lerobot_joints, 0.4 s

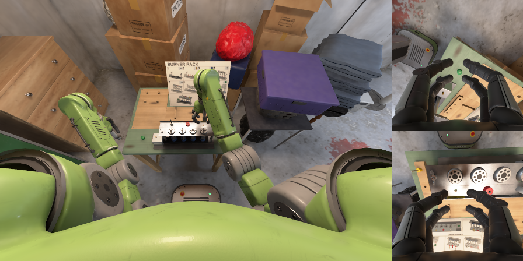R joints -22 -13 81 47 114 154 47, 476 -37 204, 1 0 -100, 0 100 0, 34, tips 18 -25 147, 18 25 147, -18 24 146, -18 -25 147. L joints 36 -22 79 55 121 147 -66, 400 429 162, 0 0 -100, 86 50 0, 18, tips 19 17 146, 18 -17 146, -18 -17 147, -18 17 146. Torso joints 768. Base. Head 0 62. Camera 97 1 789, 47 0 -88, 0 -100 0
{"right_j1.pos": -22.0, "right_j2.pos": -12.7, "right_j3.pos": 81.2, "right_j4.pos": 47.3, "right_j5.pos": 114.5, "right_j6.pos": 154.4, "right_j7.pos": 46.7, "right_grip.pos": 27, "right_thumb_x.pos": 18.2, "right_thumb_y.pos": -25.0, "right_thumb_z.pos": 146.9, "right_index_x.pos": 18.4, "right_index_y.pos": 25.3, "right_index_z.pos": 146.7, "right_middle_x.pos": -18.4, "right_middle_y.pos": 24.4, "right_middle_z.pos": 146.4, "right_ring_x.pos": -18.4, "right_ring_y.pos": -24.7, "right_ring_z.pos": 146.6, "left_j1.pos": 36.2, "left_j2.pos": -22.2, "left_j3.pos": 79.3, "left_j4.pos": 55.5, "left_j5.pos": 120.7, "left_j6.pos": 147.4, "left_j7.pos": -65.6, "left_grip.pos": 14, "left_thumb_x.pos": 18.7, "left_thumb_y.pos": 17.1, "left_thumb_z.pos": 146.2, "left_index_x.pos": 18.4, "left_index_y.pos": -16.6, "left_index_z.pos": 146.3, "left_middle_x.pos": -18.4, "left_middle_y.pos": -16.7, "left_middle_z.pos": 146.8, "left_ring_x.pos": -18.4, "left_ring_y.pos": 16.9, "left_ring_z.pos": 146.3, "t1.pos": 767.6, "forward.pos": 0.0, "left.pos": 0.0, "turn_left.pos": 0.0, "pan.pos": -0.1, "tilt.pos": 62.0}

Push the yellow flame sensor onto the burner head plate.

{"right_j1.pos": -10.6, "right_j2.pos": -27.1, "right_j3.pos": 89.2, "right_j4.pos": 53.1, "right_j5.pos": 114.3, "right_j6.pos": 154.3, "right_j7.pos": 35.2, "right_grip.pos": 27, "right_thumb_x.pos": 18.1, "right_thumb_y.pos": -25.1, "right_thumb_z.pos": 146.9, "right_index_x.pos": 18.4, "right_index_y.pos": 25.7, "right_index_z.pos": 146.7, "right_middle_x.pos": -18.4, "right_middle_y.pos": 23.9, "right_middle_z.pos": 146.2, "right_ring_x.pos": -18.4, "right_ring_y.pos": -25.1, "right_ring_z.pos": 146.7, "left_j1.pos": 36.2, "left_j2.pos": -21.5, "left_j3.pos": 77.9, "left_j4.pos": 56.8, "left_j5.pos": 119.4, "left_j6.pos": 148.9, "left_j7.pos": -66.8, "left_grip.pos": 14, "left_thumb_x.pos": 18.7, "left_thumb_y.pos": 16.3, "left_thumb_z.pos": 146.2, "left_index_x.pos": 18.4, "left_index_y.pos": -16.8, "left_index_z.pos": 146.3, "left_middle_x.pos": -18.4, "left_middle_y.pos": -16.7, "left_middle_z.pos": 146.9, "left_ring_x.pos": -18.4, "left_ring_y.pos": 17.0, "left_ring_z.pos": 146.2, "t1.pos": 766.6, "forward.pos": -0.2, "left.pos": -0.1, "turn_left.pos": 0.0, "pan.pos": -0.1, "tilt.pos": 62.0}
